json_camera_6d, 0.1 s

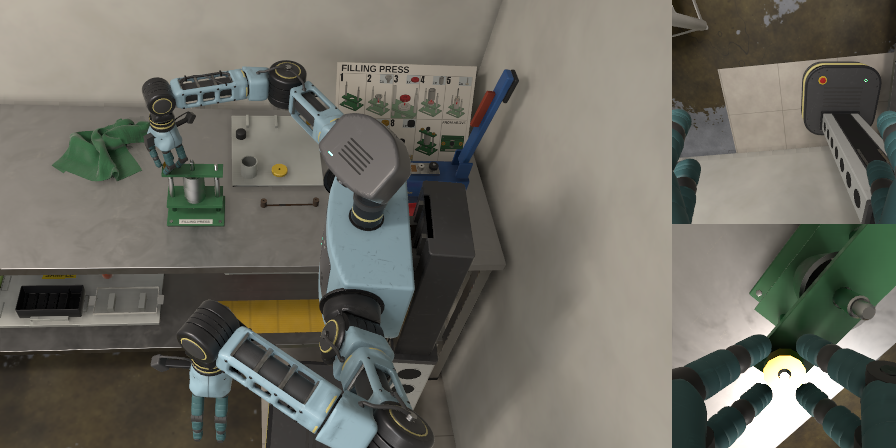R -430 -156 1688, -10 62 78, 70 59 -39, 15, tips 18 -15 131, 19 16 131, -19 16 131, -19 -16 131. L -204 289 1107, -10 62 78, 2 -78 63, 112, tips 19 66 131, 19 -66 131, -19 -66 131, -19 66 131. Base. Camera 1450, 10 -62 -78
{"right": {"position": [-0.430, -0.156, 1.688], "rotation": [0.704, -0.507, 0.497, 0.703, 0.595, -0.389], "gripper": 0.015, "thumb": [0.018, -0.015, 0.131], "index": [0.019, 0.016, 0.131], "middle": [-0.019, 0.016, 0.131], "ring": [-0.019, -0.016, 0.131]}, "left": {"position": [-0.204, 0.289, 1.107], "rotation": [-0.995, -0.078, -0.068, 0.018, -0.780, 0.626], "gripper": 0.112, "thumb": [0.019, 0.066, 0.131], "index": [0.019, -0.066, 0.131], "middle": [-0.019, -0.066, 0.131], "ring": [-0.019, 0.066, 0.131]}, "base": [0.000, 0.000, 0.000]}

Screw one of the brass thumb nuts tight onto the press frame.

{"right": {"position": [-0.430, -0.155, 1.689], "rotation": [0.122, -0.768, 0.629, 0.987, 0.159, 0.003], "gripper": 0.006, "thumb": [0.018, -0.010, 0.131], "index": [0.019, 0.011, 0.131], "middle": [-0.019, 0.011, 0.131], "ring": [-0.019, -0.011, 0.131]}, "left": {"position": [-0.204, 0.289, 1.107], "rotation": [-0.995, -0.079, -0.069, 0.018, -0.780, 0.625], "gripper": 0.112, "thumb": [0.019, 0.066, 0.131], "index": [0.019, -0.066, 0.131], "middle": [-0.019, -0.066, 0.131], "ring": [-0.019, 0.066, 0.131]}, "base": [0.000, 0.000, 0.000]}
